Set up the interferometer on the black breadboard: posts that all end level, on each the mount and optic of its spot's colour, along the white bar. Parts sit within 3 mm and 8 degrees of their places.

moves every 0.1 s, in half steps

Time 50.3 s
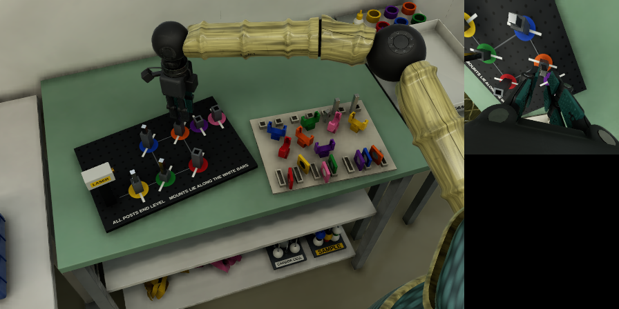C554 R462731452499600499531501595021e581666430

R540486506500496500503
R569498511500494500500
R591502514498492500500
R605502517498490500500
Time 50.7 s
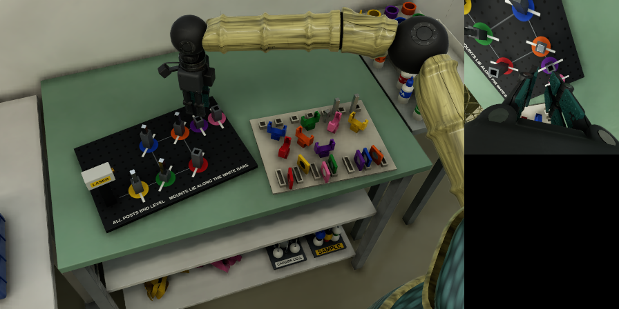C554 R475729454499600499527501596024e595663434

R611500520500490500500
R613502518500490500500
R611502518498488500500
R611502520498488498500
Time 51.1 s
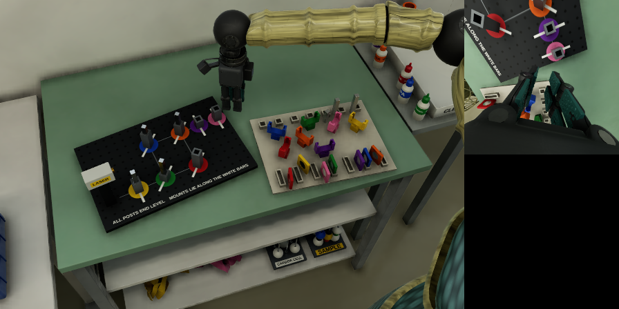C554 R499729458499600500519501598024e619662437

R611504520500490498500e602510503
R613504518500490498500
R613502518498490498500
R609502519498490498500
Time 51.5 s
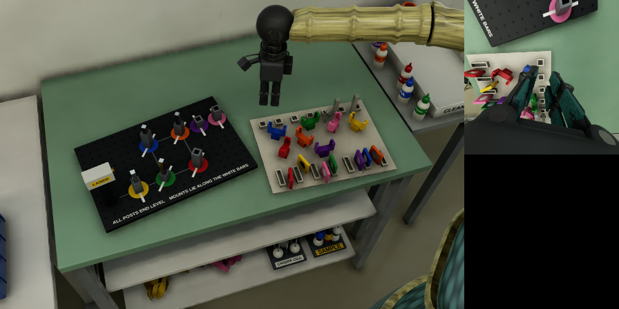C554 R523729462499600500512500599024e642664437

R609504519500490500500
R609504519500488500500
R611502518498488498500
R609502519498490498500e595524476
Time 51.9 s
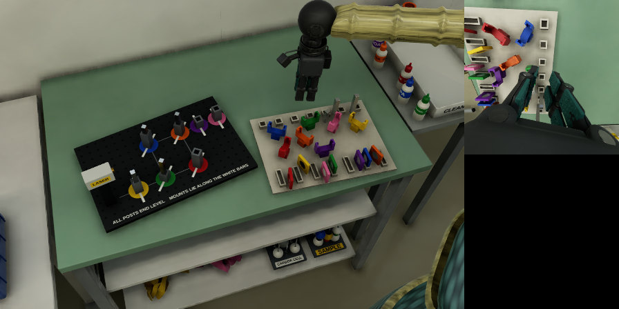C554 R547728466499600500503500600024e664668433

R609504519500490498500e593528474
R611504520500490498500e592528469
R609506517500490498500
R601516517500490498500
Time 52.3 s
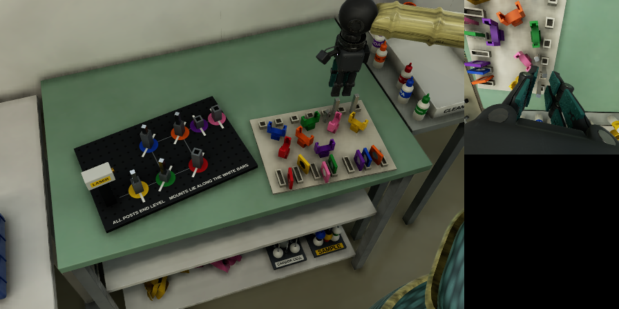C554 R571729470499600501496499600024e684674427

R589526515500490498500
R563530513
R537526508498496498500
R516516504
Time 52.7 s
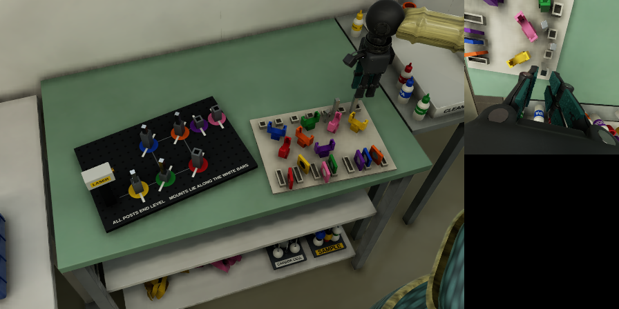C554 R586734472500600501490499600024e695679422

R502506502500500500500
hold
hold
hold
hold
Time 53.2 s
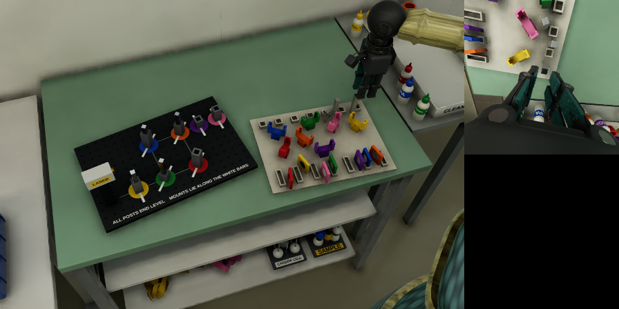C554 R587734472500600501490499600024e696680421

R498504502
R496504502
hold
hold
hold
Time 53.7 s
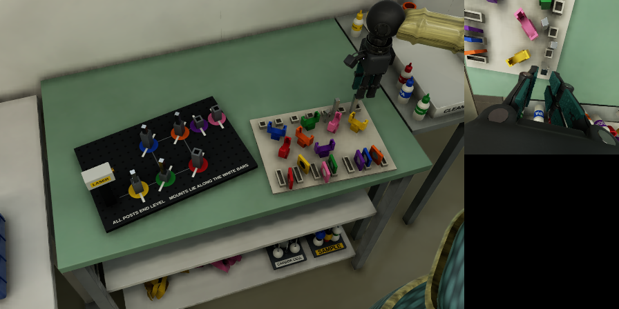C554 R586734472500600501490499600024e696680422

R500512502500494500500
R498520502500490498500
R498526502
R498526502500498500500
